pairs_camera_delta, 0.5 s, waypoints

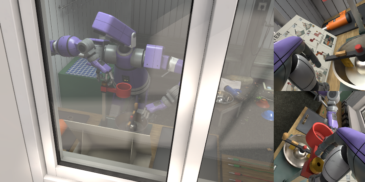R -182 -53 1564, -7 86 51, 93 24 -26, 44, tips 15 17 125, 24 77 126, 7 76 126, -10 40 66. L 58 160 1542, -29 86 43, 91 11 40, 23, tips 15 -20 124, 15 -73 125, 7 -44 74, -10 -40 66. Base. Camera 1087, 5 -86 -51

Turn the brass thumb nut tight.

R: position x=+1 y=+1 z=-1 rotation rx=+4.0 ry=-51.3 rz=-31.0 grip=-1 thumb thumb_x=+0 thumb_y=+0 thumb_z=+0 middle middle_x=+0 middle_y=+0 middle_z=+0 ring ring_x=+0 ring_y=+0 ring_z=+0 | L: position x=+0 y=+0 z=+0 grip=+1 thumb thumb_x=+0 thumb_y=+0 thumb_z=+0 index index_x=+0 index_y=-1 index_z=+0 middle middle_x=+0 middle_y=+0 middle_z=+0 ring ring_x=+0 ring_y=+0 ring_z=+0 | base forward=+0 left=+0 turn_left=+0.0
